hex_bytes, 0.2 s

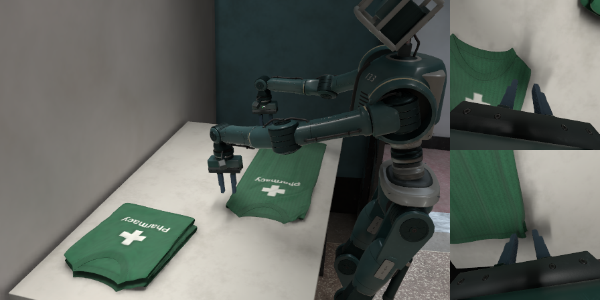R 188 788 1999, 11 99 -2, -95 11 28, 30. L 7 788 1414, 11 99 -3, -95 12 28, 30. Base. Camera 1658, 0 41 91, 100 1 0

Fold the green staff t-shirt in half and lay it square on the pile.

80E80074177C7FF802B0C7F07FF74377D8067FFB04800800800
